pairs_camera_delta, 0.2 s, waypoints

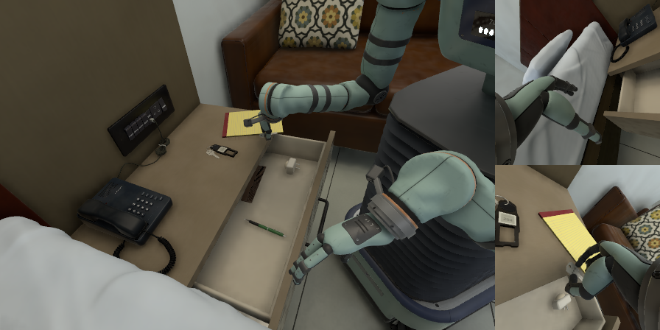R 58 -93 800, 9 72 69, -17 -67 72, 9, tips 14 24 91, 16 53 92, 5 38 53. L 117 158 400, -21 78 59, 91 -7 42, 81, tips 13 10 103, 18 -89 104, 3 -89 105. Camera 681, -11 -71 -69

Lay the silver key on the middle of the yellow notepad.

R: position x=-20 y=-40 z=+31 rotation rx=+0.3 ry=+0.0 rz=+0.0 grip=-9 thumb thumb_x=+1 thumb_y=+6 thumb_z=-2 index index_x=+1 index_y=-6 index_z=-3 middle middle_x=+0 middle_y=+0 middle_z=+0 | L: position x=+0 y=+0 z=+0
